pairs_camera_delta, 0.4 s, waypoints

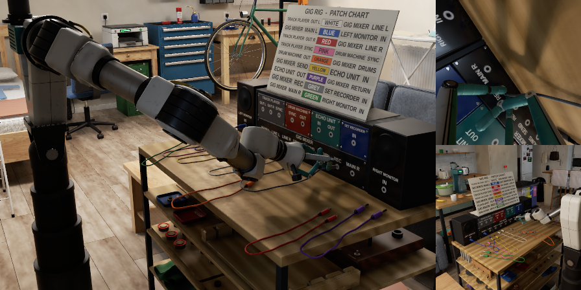R 330 76 1479, 79 29 54, -59 17 79, 29, tips 0 -10 175, -38 -22 122, -5 5 172. Base. Camera 569, -2 -95 -31

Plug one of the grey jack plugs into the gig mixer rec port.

position x=+0 y=+0 z=+1 grip=-16 thumb thumb_x=+0 thumb_y=+4 thumb_z=+2 index index_x=+0 index_y=+1 index_z=+0 middle middle_x=+3 middle_y=-5 middle_z=+2 | base forward=+0 left=+0 turn_left=+0.0
